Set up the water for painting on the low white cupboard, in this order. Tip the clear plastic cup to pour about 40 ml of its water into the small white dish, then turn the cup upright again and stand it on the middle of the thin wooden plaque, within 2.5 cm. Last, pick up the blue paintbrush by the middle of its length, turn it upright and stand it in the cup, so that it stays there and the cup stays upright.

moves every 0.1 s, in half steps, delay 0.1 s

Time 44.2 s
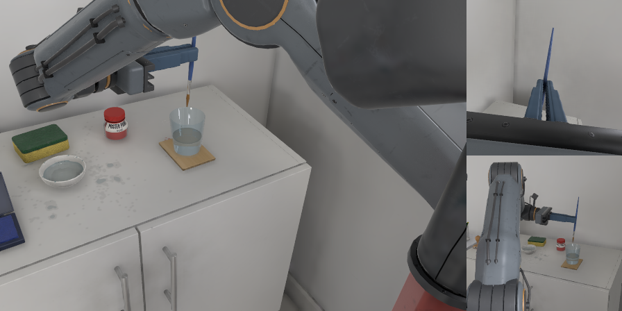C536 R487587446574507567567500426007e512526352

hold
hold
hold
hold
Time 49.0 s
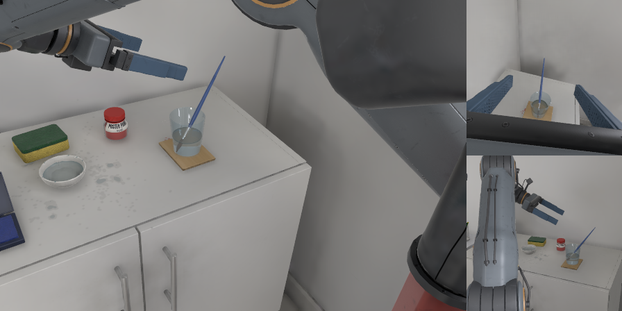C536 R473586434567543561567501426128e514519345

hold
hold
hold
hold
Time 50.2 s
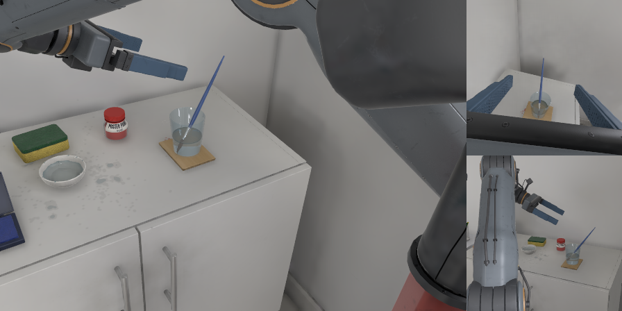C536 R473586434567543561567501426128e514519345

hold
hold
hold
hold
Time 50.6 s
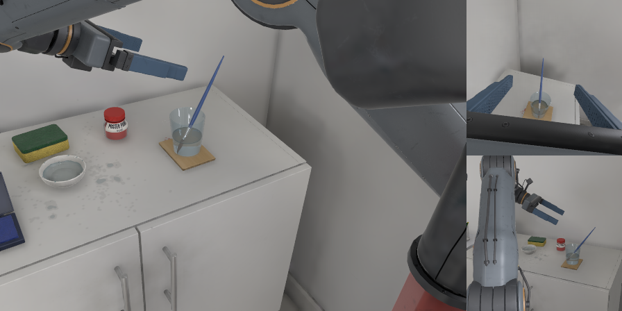C536 R473586434567543561567501426128e514519345

hold
hold
hold
hold
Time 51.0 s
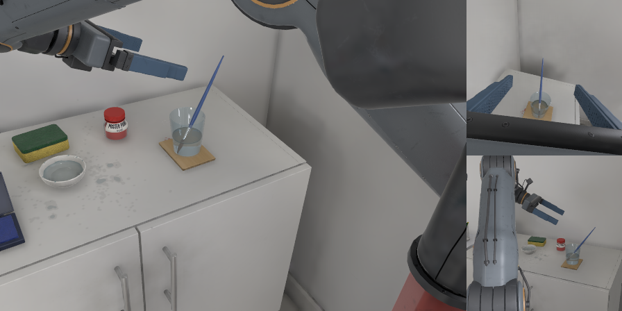C536 R473586434567543561567501426128e514519345

hold
hold
hold
hold
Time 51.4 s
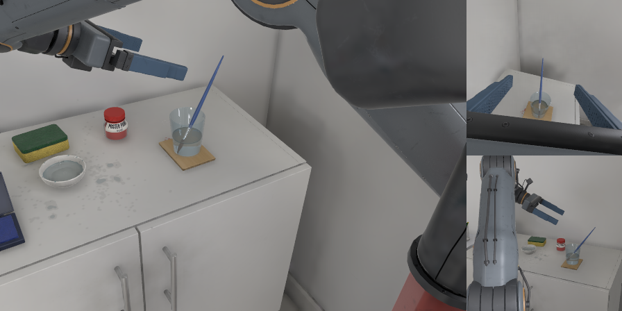C536 R473586434567543561567501426128e514519345

hold
hold
hold
hold
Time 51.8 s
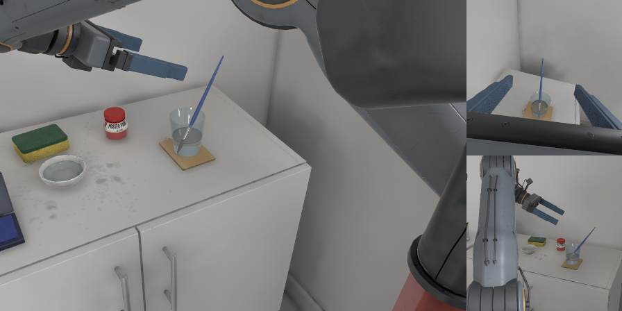C536 R473586434567543561567501426128e514519345

hold
hold
hold
hold
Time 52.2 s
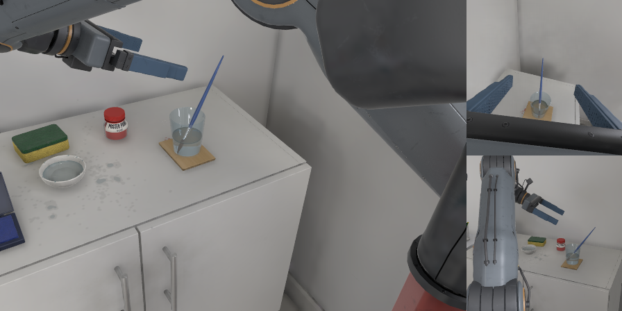C536 R473586434567543561567501426128e514519345

hold
hold
hold
hold
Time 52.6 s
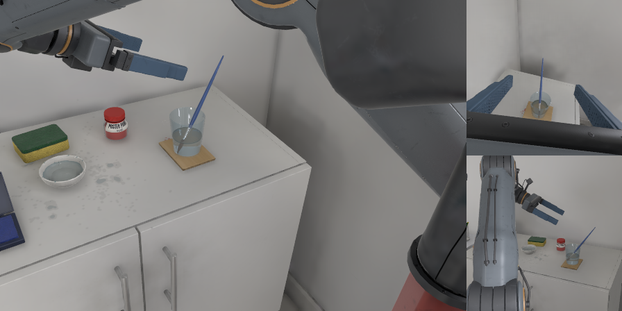C536 R473586434567543561567501426128e514519345

hold
hold
hold
hold
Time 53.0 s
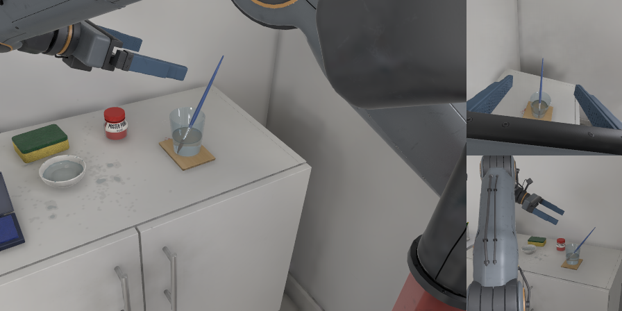C536 R473586434567543561567501426128e514519345

hold
hold
hold
hold
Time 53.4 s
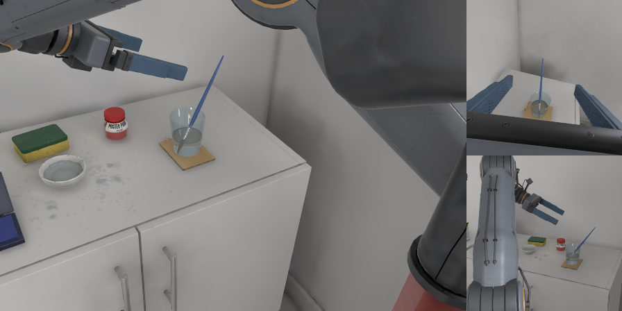C536 R473586434567543561567501426128e514519345

hold
hold
hold
hold
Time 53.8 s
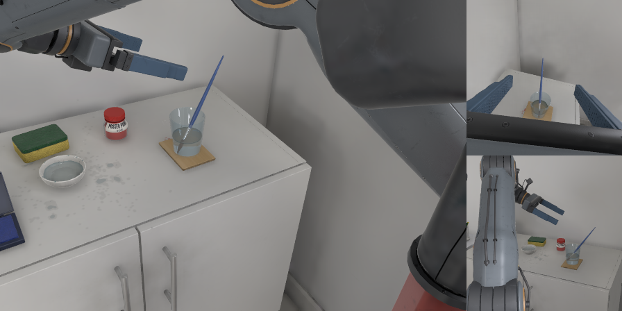C536 R473586434567543561567501426128e514519345

hold
hold
hold
hold
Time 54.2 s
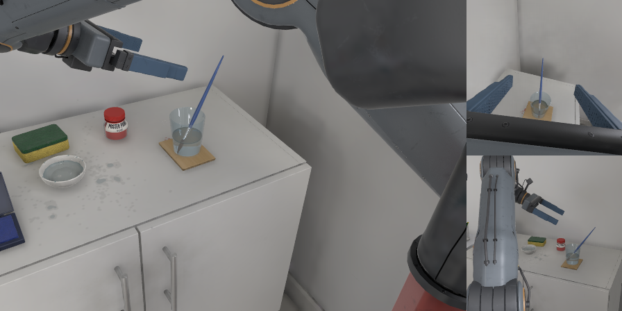C536 R473586434567543561567501426128e514519345

hold
hold
hold
hold
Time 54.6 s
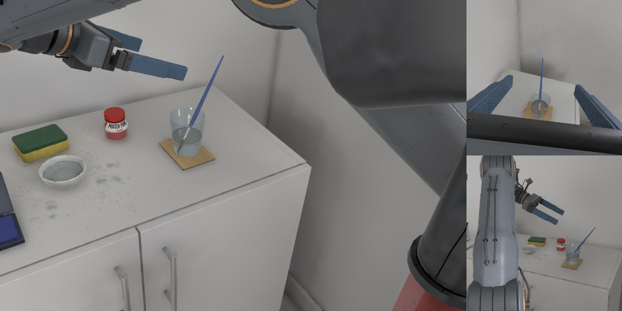C536 R473586434567543561567501426128e514519345

hold
hold
hold
hold
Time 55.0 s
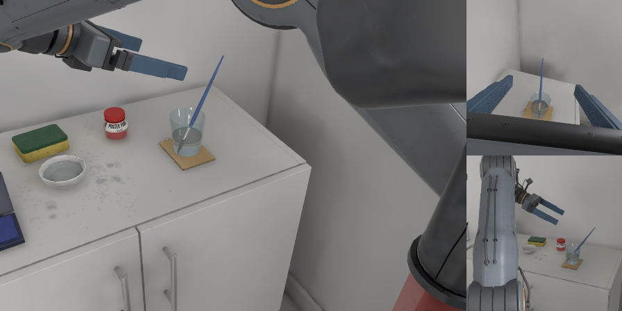C536 R473586434567543561567501426128e514519345

hold
hold
hold
hold
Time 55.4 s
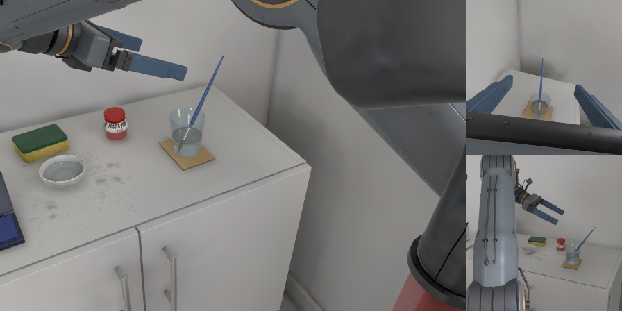C536 R473586434567543561567501426128e514519345

hold
hold
hold
hold
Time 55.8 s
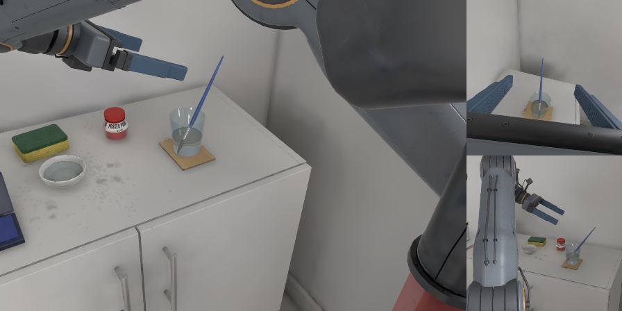C536 R473586434567543561567501426128e514519345

done
